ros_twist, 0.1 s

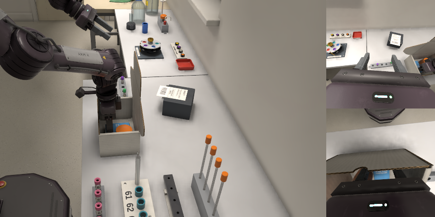R 461 -80 33, 4 0 -100, 0 100 0, 63. L 478 210 257, 80 -15 -58, -19 -98 -1, 65. Base. Camera 433 -951 776, 19 77 -60, 98 -19 7

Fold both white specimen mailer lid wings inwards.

right_twist: {linear: {x: -0.002, y: 0.001, z: 0.189}, angular: {x: 0.00, y: 0.00, z: 0.00}}
right_gripper: {position: 0.063}
left_twist: {linear: {x: 0.065, y: -0.109, z: -0.028}, angular: {x: 0.15, y: 0.15, z: -1.08}}
left_gripper: {position: 0.034}
cmd_vel: {linear: {x: 0.000, y: 0.000}, angular: {z: 0.00}}
